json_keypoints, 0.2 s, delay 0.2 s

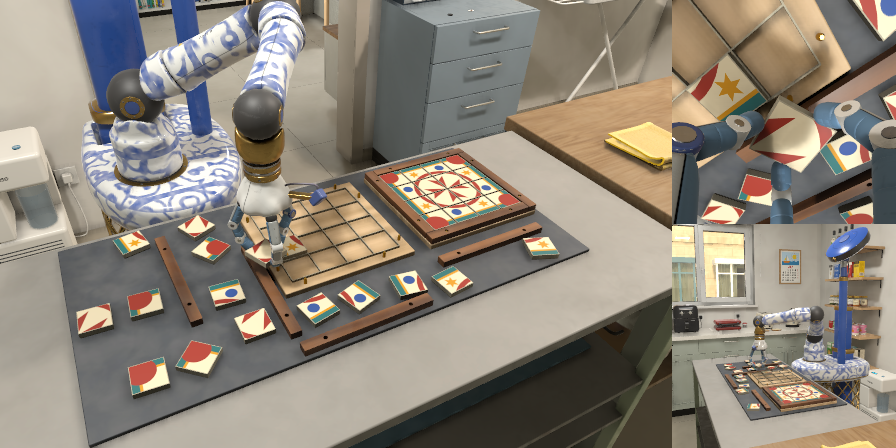R 478 118 69, 1 0 -100, 40 -92 1, 49, tips 0 -26 146, 32 16 147, -32 15 147. Base. Camera 1181 -119 680, -70 37 -61, 46 89 1
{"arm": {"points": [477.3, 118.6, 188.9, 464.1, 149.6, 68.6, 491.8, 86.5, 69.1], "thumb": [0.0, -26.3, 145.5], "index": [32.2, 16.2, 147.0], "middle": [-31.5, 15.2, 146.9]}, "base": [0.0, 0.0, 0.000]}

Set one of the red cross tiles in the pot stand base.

{"arm": {"points": [456.7, 211.6, 182.5, 455.1, 238.2, 62.5, 458.0, 184.3, 62.6], "thumb": [0.0, -25.5, 145.3], "index": [24.3, 14.3, 145.0], "middle": [-22.5, 14.2, 144.9]}, "base": [-0.1, 0.1, 0.000]}
